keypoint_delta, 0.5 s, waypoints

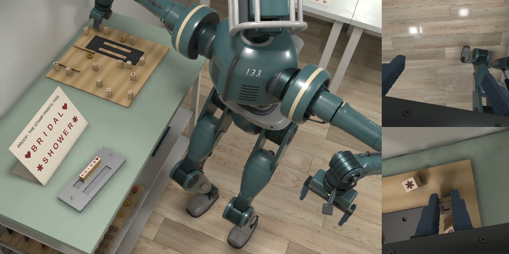R -342 1413 1644, -29 95 11, 38 0 92, 17. L 417 1154 625, 0 100 0, -78 0 63, 110. Base. Camera 1456, 4 79 61, 100 -5 0

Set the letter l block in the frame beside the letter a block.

R510446436504499512489499481 L500501500 B500500500
